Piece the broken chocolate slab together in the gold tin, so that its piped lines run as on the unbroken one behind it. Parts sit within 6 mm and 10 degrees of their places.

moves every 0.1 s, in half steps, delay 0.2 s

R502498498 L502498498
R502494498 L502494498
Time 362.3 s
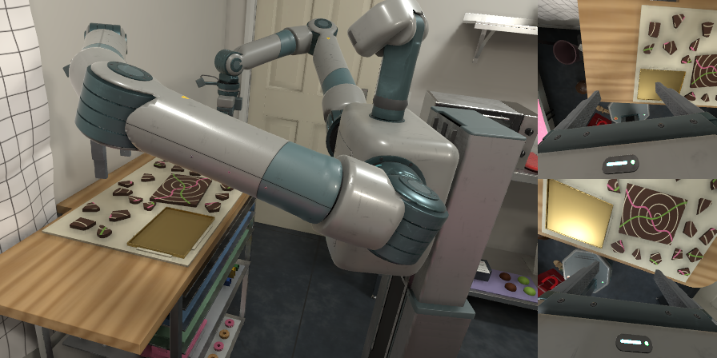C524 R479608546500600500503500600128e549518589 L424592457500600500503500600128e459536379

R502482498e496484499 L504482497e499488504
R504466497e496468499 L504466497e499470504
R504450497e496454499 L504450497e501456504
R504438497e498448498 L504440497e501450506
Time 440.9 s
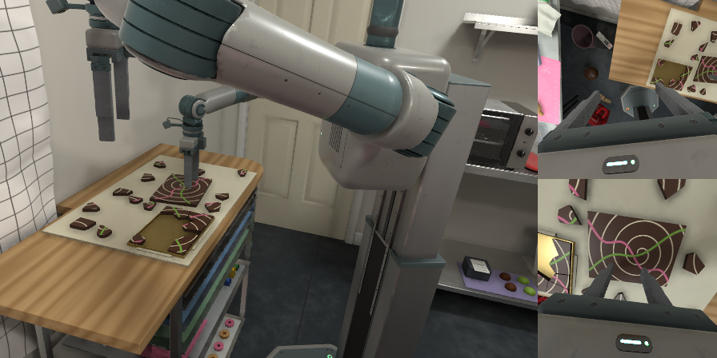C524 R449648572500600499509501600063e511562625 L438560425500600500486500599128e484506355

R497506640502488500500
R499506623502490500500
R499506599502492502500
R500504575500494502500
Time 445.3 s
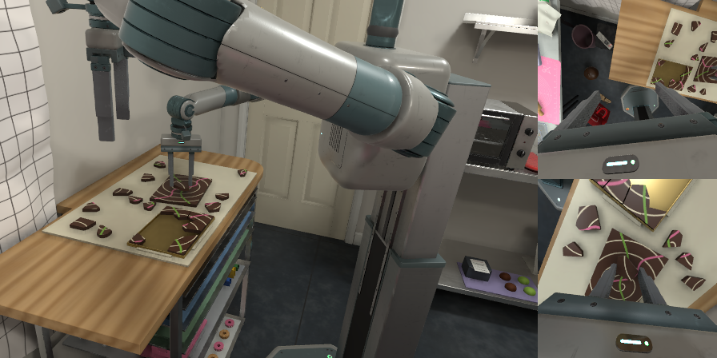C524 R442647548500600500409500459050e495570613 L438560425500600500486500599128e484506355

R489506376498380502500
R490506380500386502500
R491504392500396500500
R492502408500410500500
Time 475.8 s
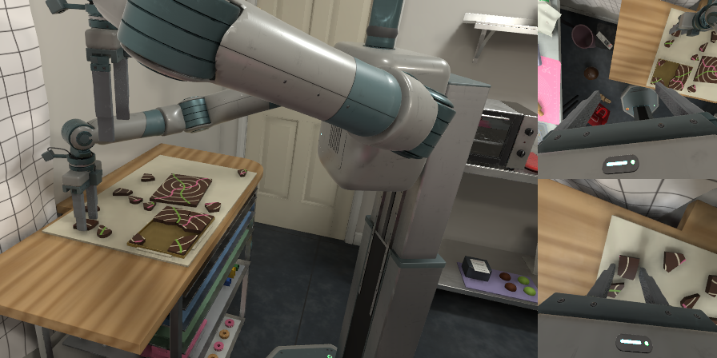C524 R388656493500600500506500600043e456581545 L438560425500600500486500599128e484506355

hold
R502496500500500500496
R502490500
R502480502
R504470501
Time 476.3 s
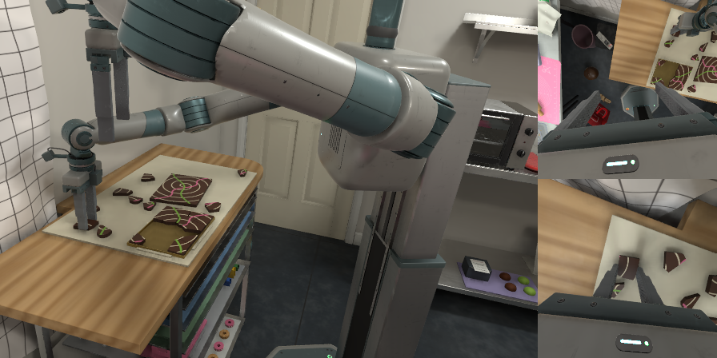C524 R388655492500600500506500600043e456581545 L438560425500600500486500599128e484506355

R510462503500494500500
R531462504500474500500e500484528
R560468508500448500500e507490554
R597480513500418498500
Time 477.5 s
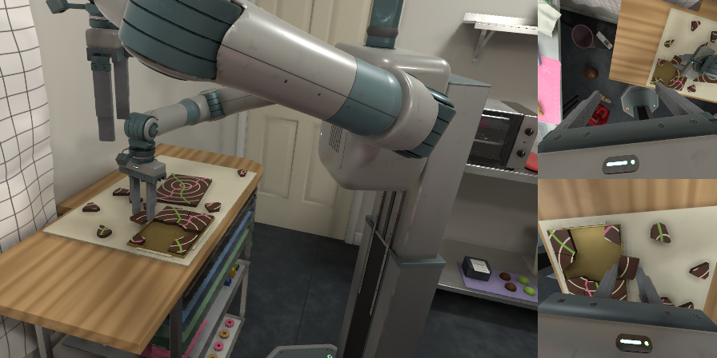C524 R432649499499600500404499529043e466579576 L438560425500600500486500599128e484506355

R523502503500482498500
hold
hold
hold
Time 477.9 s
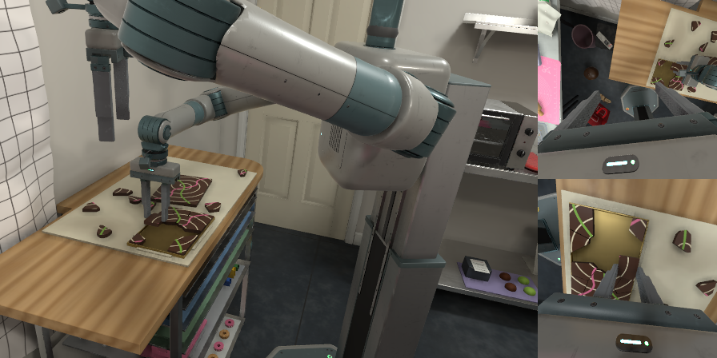C524 R436650499500600500402500518043e467579578 L438560425500600500486500599128e484506355

R502502500
R502506498
R502510498
R502512498
R502512500
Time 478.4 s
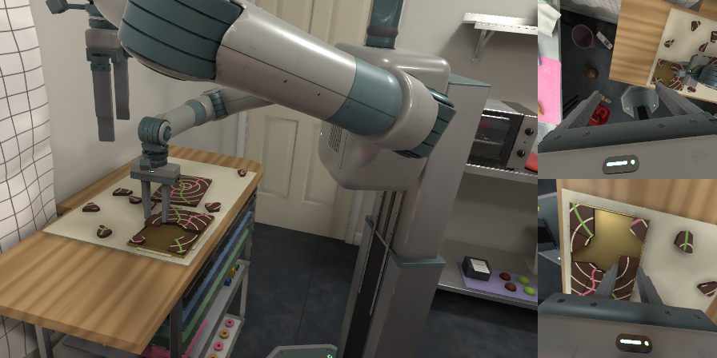C524 R436651499500600500402500518043e467579578 L438560425500600500486500599128e484506355

R502510502500498502500
R501510504
R501510506
R501508504
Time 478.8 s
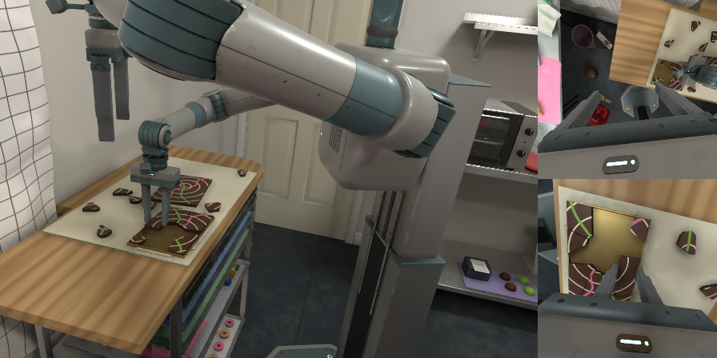C524 R436654499500600500402500517043e468581578 L438560425500600500486500599128e484506355

R500504502
hold
hold
R502498500500502500519
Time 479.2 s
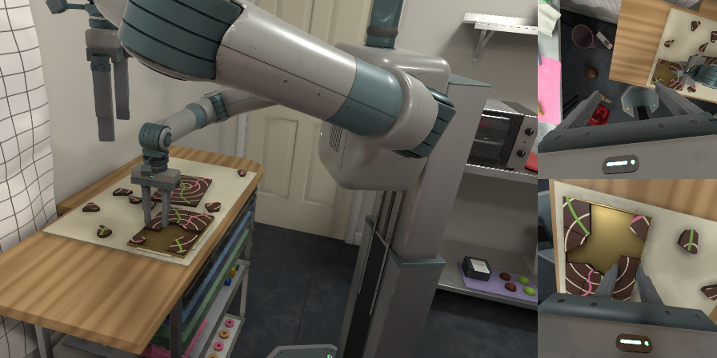C524 R435655500500600500401500517043e468581578 L438560425500600500486500599128e484506355

hold
hold
hold
hold
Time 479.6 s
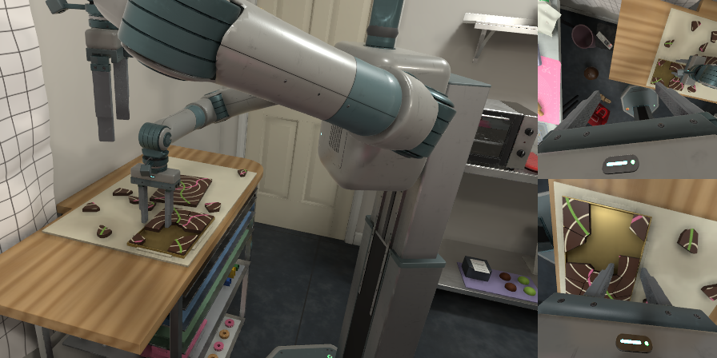C524 R435655500500600500402500518062e468581578 L438560425500600500486500599128e484506355

R502488500
R499478504
R488466516
R472462534500502500500
R446470564500506500500
R424482593500512500500
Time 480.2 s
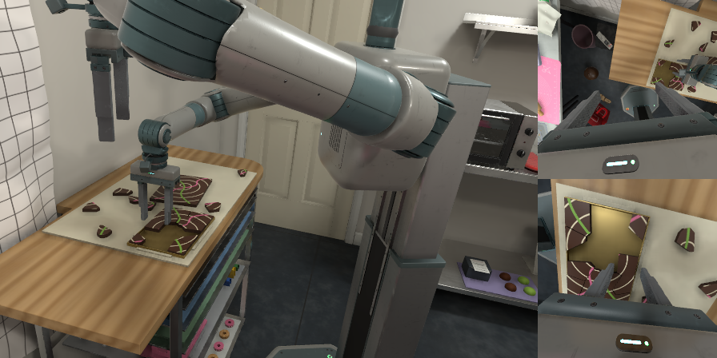C524 R434651502500600500402500518062e468578580 L438560425500600500486500599128e484506355

R406492612500514500500
R399496621500514500500
R397498621500512502500
R401502618502512502500e497478508
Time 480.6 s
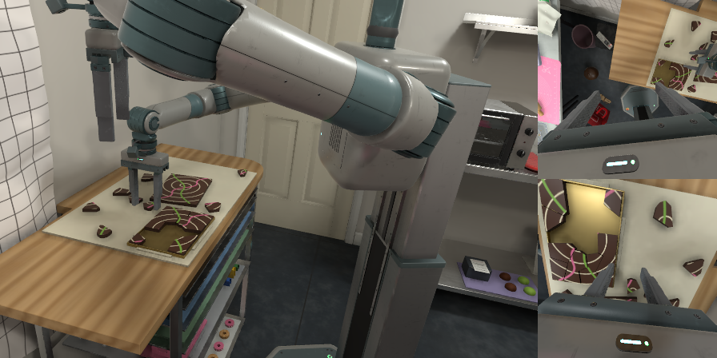C524 R417648521500600500403501526062e471574587 L438560425500600500486500599128e484506355

R411506605502512502500
R424506591502510502500
R441506569500508502500
R458504550500506502500
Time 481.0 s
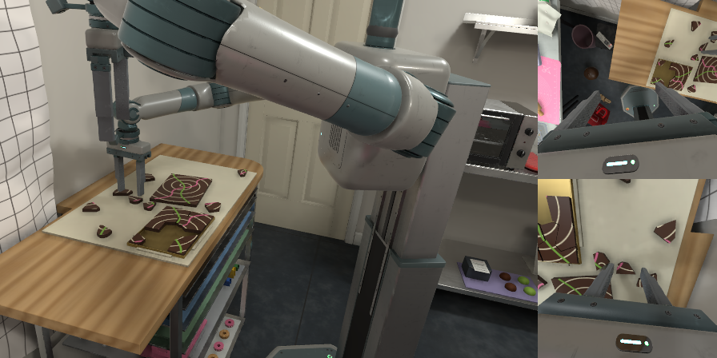C524 R400649541501600500406501533062e470570588 L438560425500600500486500599128e484506355

R476504530
R488500514
hold
hold
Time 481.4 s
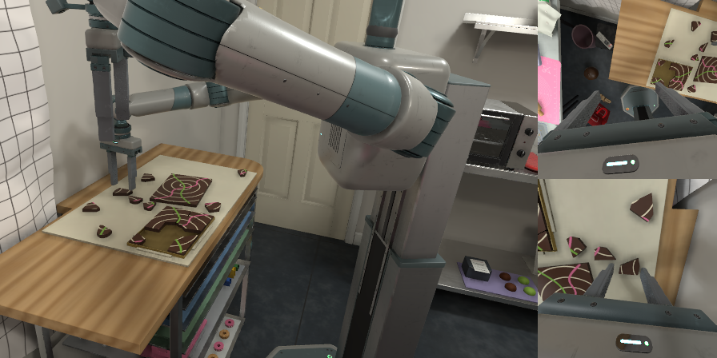C524 R394651548500600499406501535062e469570587 L438560425500600500486500599128e484506355

hold
hold
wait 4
R504506497
R504514497
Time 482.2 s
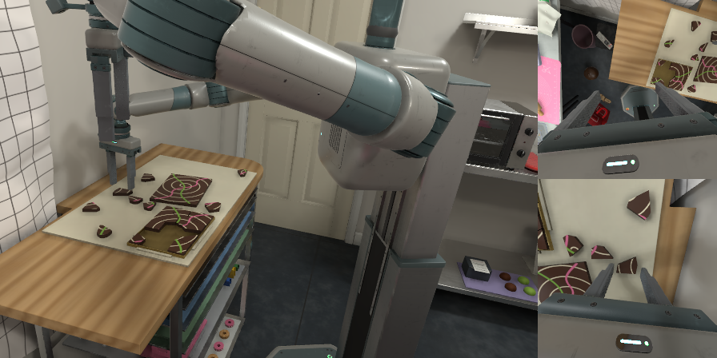C524 R394650548500600500406500535062e469570587 L438560425500600500486500599128e484506355

R504520497
R502520500
R502514500
R502508500
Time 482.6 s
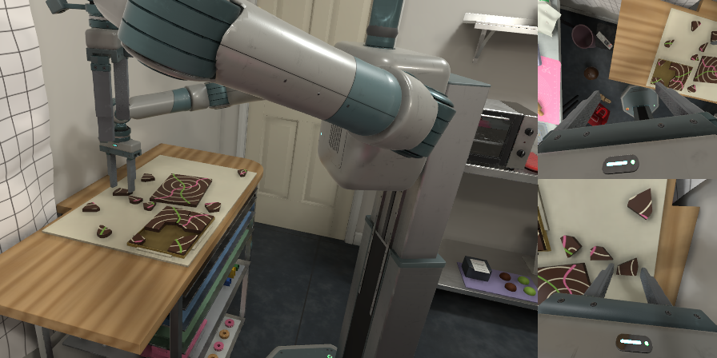C524 R394654548500600500406500535062e469572586 L438560425500600500486500599128e484506355

hold
hold
hold
R502498498500500500484
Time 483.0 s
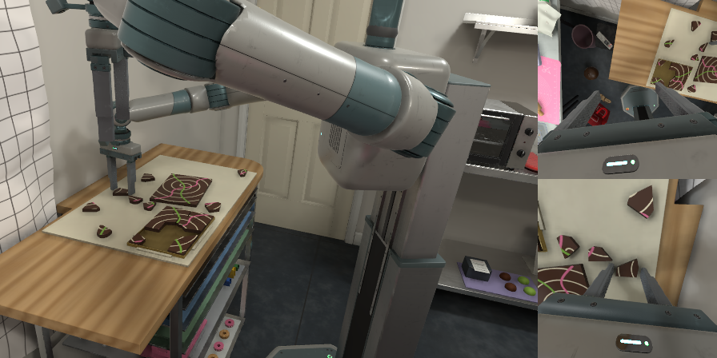C524 R394655548500600500406500535062e469572586 L438560425500600500486500599128e484506355

hold
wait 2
R502496498500500502496
R502490500
R504480499
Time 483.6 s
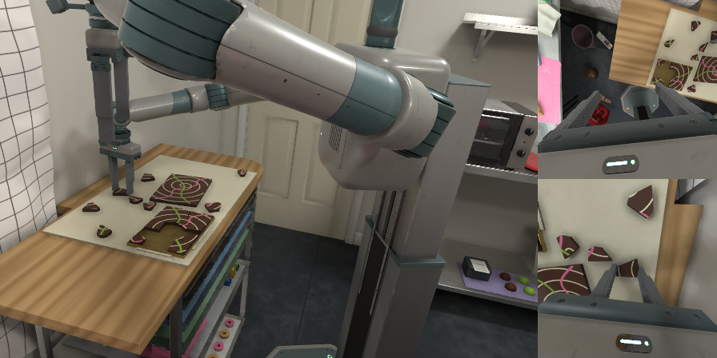C524 R394655548500600500406500535049e469572586 L438560425500600500486500599128e484506355

R504466497
R509458493
R525458478502498498500
R547466461500496498500
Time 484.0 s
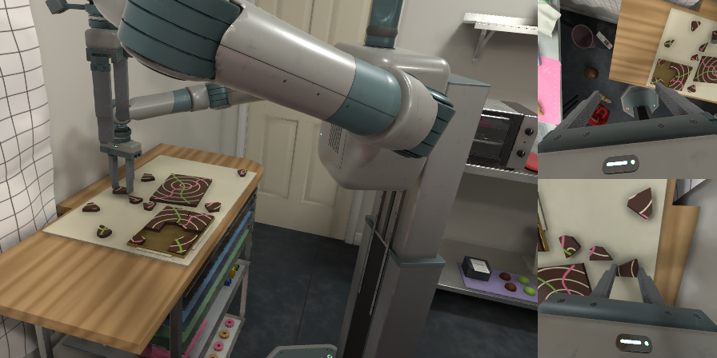C524 R394651548499600500406499535049e470571588 L438560425500600500486500599128e484506355

R574478437500494498500e510496517
R598488418500494500500
R610496404500492500500
R616498401500492498500
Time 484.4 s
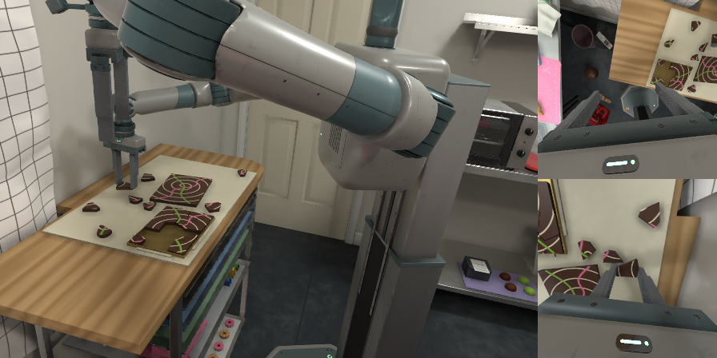C524 R405647538499600500405499532049e472569592 L438560425500600500486500599128e484506355

R617500399500490498500
R617500399500490498500
R617502399500490498500
R616504401500492498500
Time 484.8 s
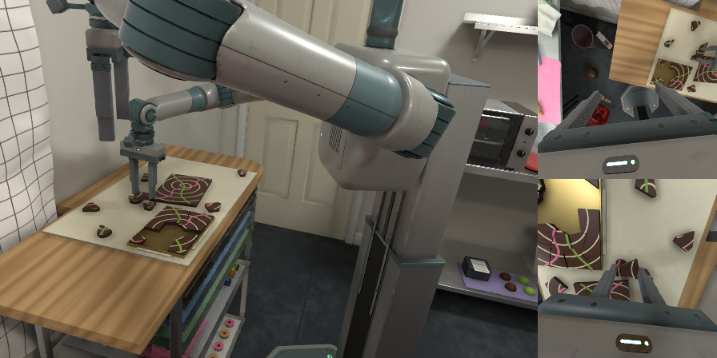C524 R426647520499600501404499527049e473573591 L438560425500600500486500599128e484506355

R614508402500492498500e482530454
R608510407500492498500
R600508416498492498500
R587508426498492498500
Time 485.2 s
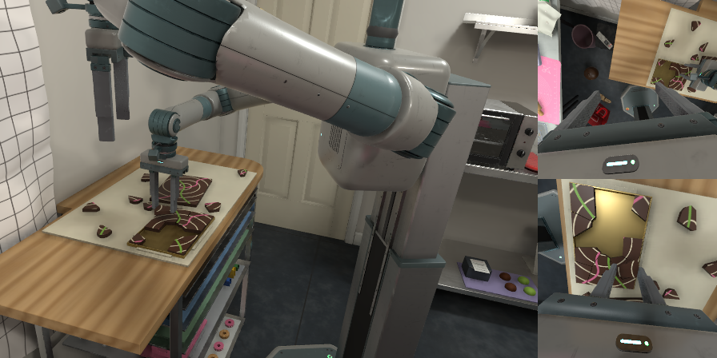C524 R444648505499600501403499523049e471579584 L438559425500600500486500599128e484506355

R567506442
R547504459500496498500
R529502476
R516500488
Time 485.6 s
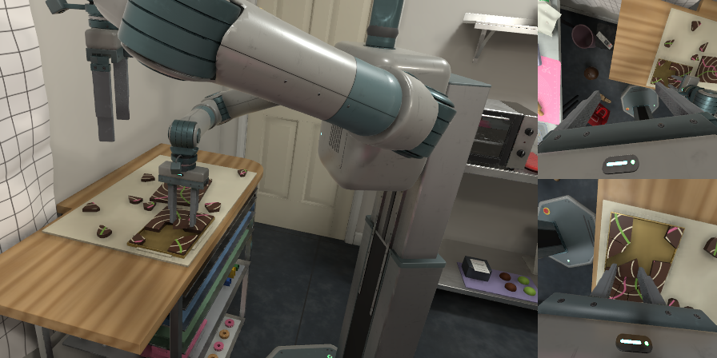C524 R459650492500600500402500518049e469584576 L438560425500600500486500599128e484506355

hold
R504498499
hold
hold
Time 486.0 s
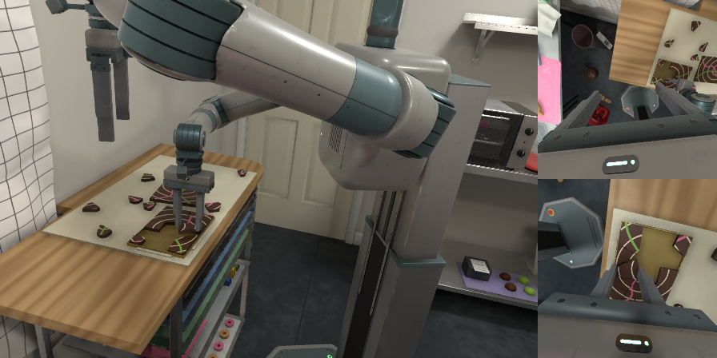C524 R461650490500600500402500518049e468585575 L438560425500600500486500599128e484506355

hold
hold
R502498502
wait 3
R500502500
R498508502
R500510502
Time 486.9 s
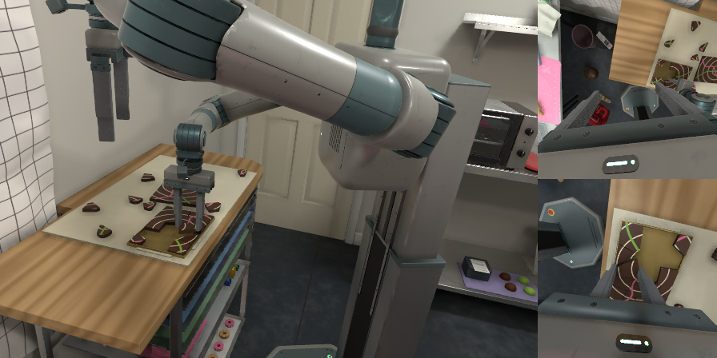C524 R461650490500600500402500518049e469585575 L438560425500600500486500599128e484506355

R500512502500500502500
R502512500
R502510500
R504506499
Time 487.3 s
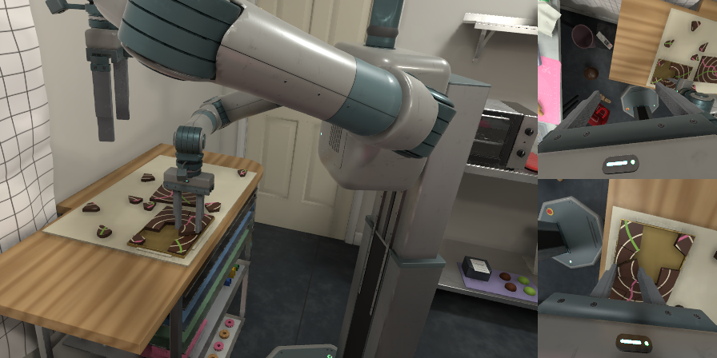C524 R461652491500600500402500518049e469586575 L438560425500600500486500599128e484506355

R508504499
R512502500
R512500500
R510500501
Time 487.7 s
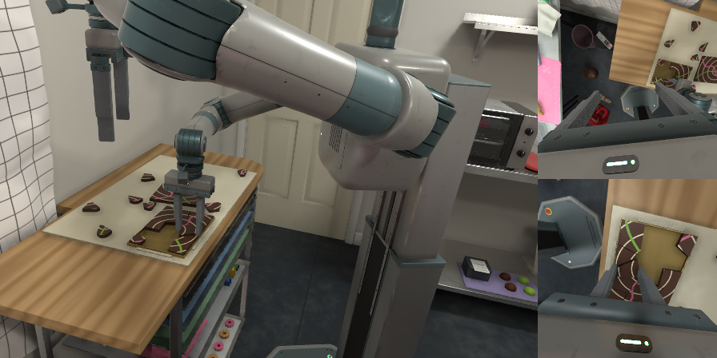C524 R462654491500600500402500518049e470587575 L438560425500600500486500599128e484506355

hold
R506504499
R504506499
hold
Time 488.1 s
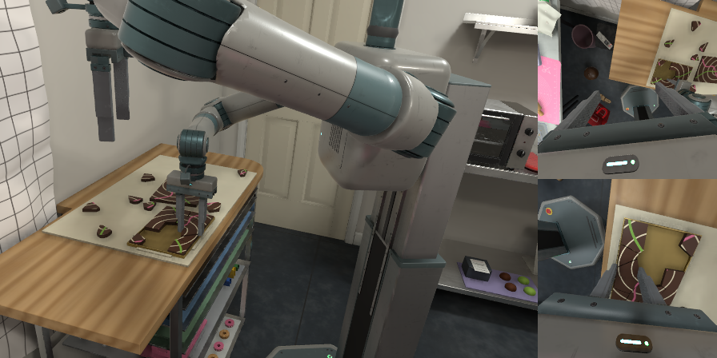C524 R463654491500600500402500518049e470587575 L438560425500600500486500599128e484506355

hold
hold
R502500500500500500510
R502500500500500500505
hold
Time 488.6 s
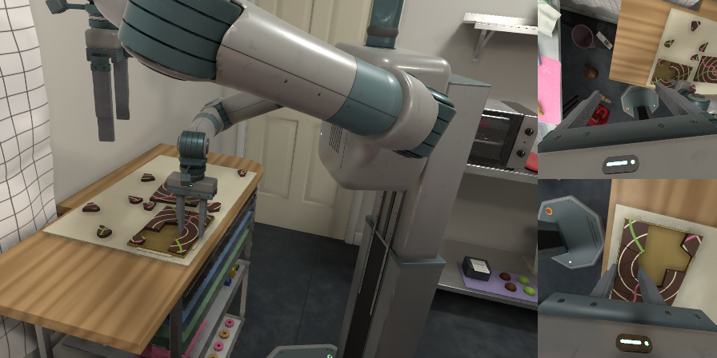C524 R463655491500600500402500518049e470588575 L438560425500600500486500599128e484506355

hold
R502492500
R502484500
R503474508500490500500
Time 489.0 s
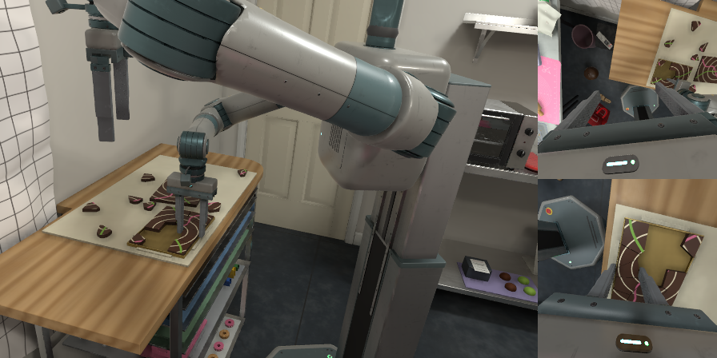C524 R463655491500600500402500518054e470588575 L438560425500600500486500599128e484506355

R506468517500476500500
R511470539500450500500
R518478560500418500500
R523488580502394500500
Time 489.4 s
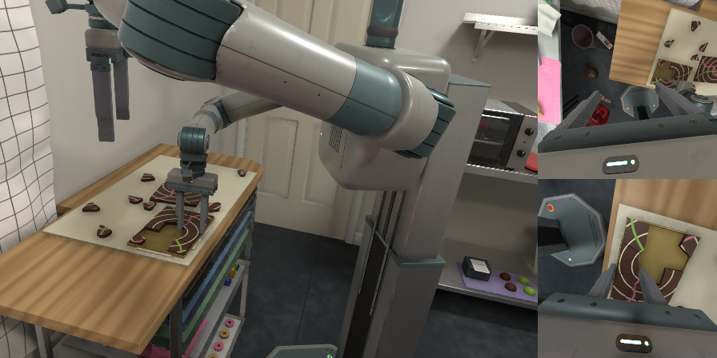C524 R463650494500600500400500503054e470584578 L438560425500600500486500599128e484506355

R526494589502382500500
R527498591502378500500
R526500589500378500500
R526502589500378500500
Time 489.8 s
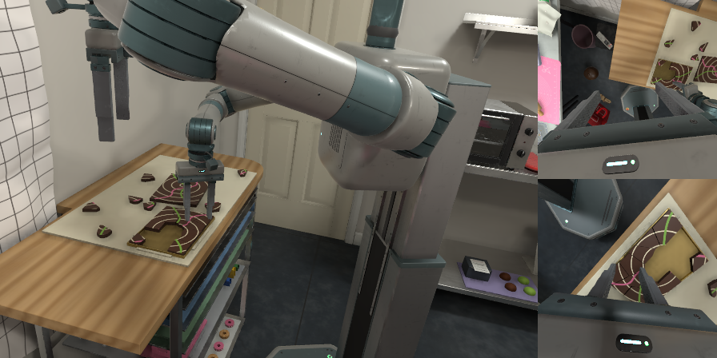C524 R467649509499600500421500438054e475574593 L438560425500600500486500599128e484506355

R526502587500380500500
R523504584502386500500
R522504576502396500500e548454558
R519504564502410500500
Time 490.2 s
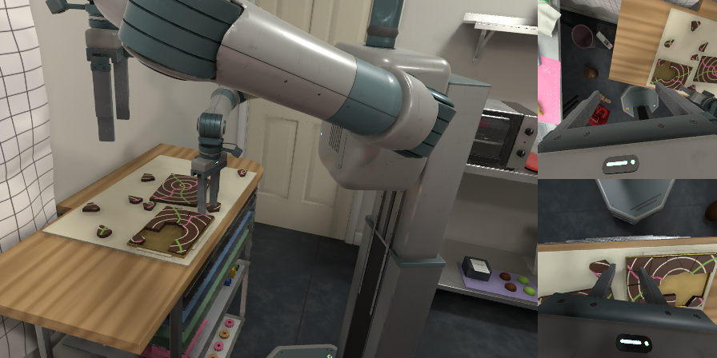C524 R472649525499600500485500401054e485566607 L438560425500600500486500599128e484506355

R515504550500430500500
R511502535500450500500
R507500521500470500500
R505500509502484500500
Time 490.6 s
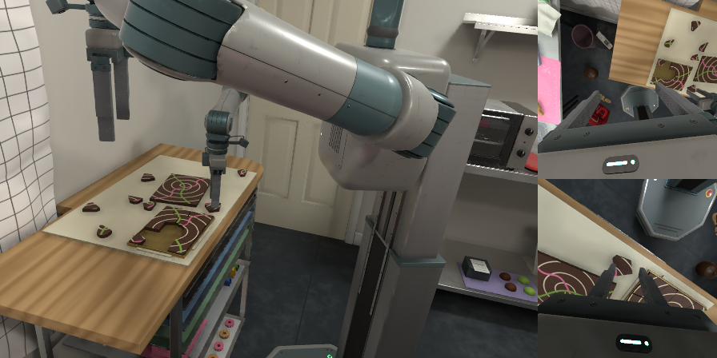C524 R474650535499600500529500404054e493560615 L438560425500600500486500599128e484506355

hold
hold
hold
hold
